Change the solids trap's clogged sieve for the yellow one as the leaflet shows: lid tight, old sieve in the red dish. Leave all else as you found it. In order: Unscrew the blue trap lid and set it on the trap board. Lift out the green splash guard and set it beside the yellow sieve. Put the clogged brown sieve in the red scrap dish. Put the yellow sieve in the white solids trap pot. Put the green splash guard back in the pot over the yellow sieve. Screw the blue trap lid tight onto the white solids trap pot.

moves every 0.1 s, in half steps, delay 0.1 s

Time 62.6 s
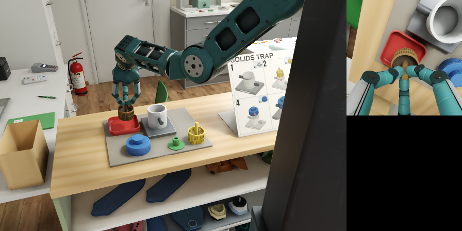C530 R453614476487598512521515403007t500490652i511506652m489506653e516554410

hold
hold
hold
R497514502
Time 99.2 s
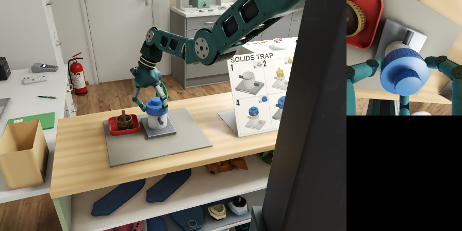C530 R481618477522598504596478515077t500454652i541524652m460523652e524549425

Rt500506499i492495499m507496499
Rt500499500i501500500m499500500
Rt500499500
Rt500498500i501501500m499501500
Rt500498500i501501500m499501500
Rt500495500i504503500m496503500
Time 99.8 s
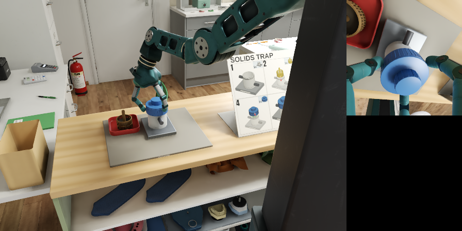C530 R481618477522597504596477515082t500451652i543525652m457525653e524548425

Rt500495500i505503500m495503500
R502500499i503502500
Rm498501500
R502500499500496500500
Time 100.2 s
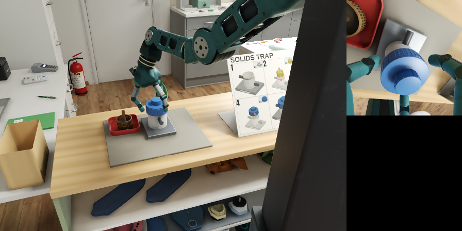C530 R481618477523597504596477516092t500446652i547527652m453527653e524548425

R502500499500478500500
R502500499500456500500
R503500498500428500500
R502500496500406500500
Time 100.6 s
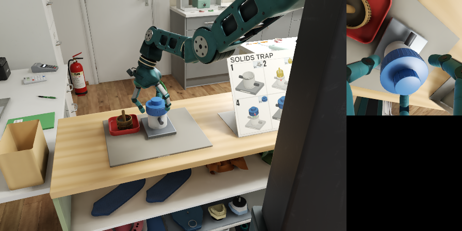C530 R481618477521597509590477536092t500446652i547527652m453527653e524548425

R502500496500394500500t500499501
R503500498499394498500
R503500498499394498500
R502498499500394500500
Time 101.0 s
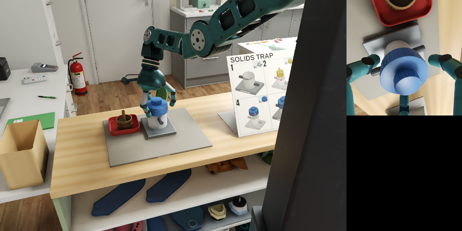C530 R482618477510597521541477588093t500445653i547527652m453527653e522544428

R504500499500392500500
R504500499500392500500
R503500501499392498500
R503498501499394498500
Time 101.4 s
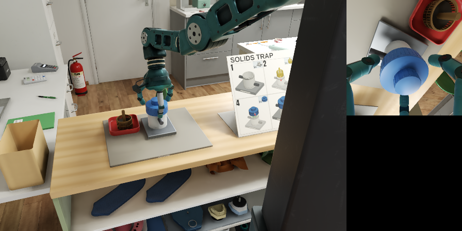C530 R482618477492597522468476592093t500445653i547527652m453527653e520541429

R501498502500394500500
R501500502500394500500
R501500502500392500500
R501500502502392499500
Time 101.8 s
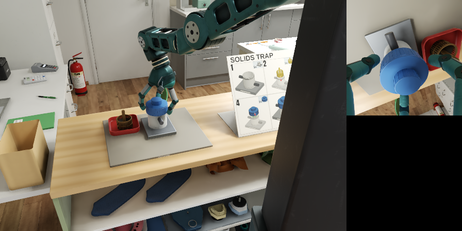C530 R482618477479597510413477543093t500445653i547527652m453527653e518540429

R499500503502394499500
R499500503502398499500
R499500503500416500500
R500502500500440500500
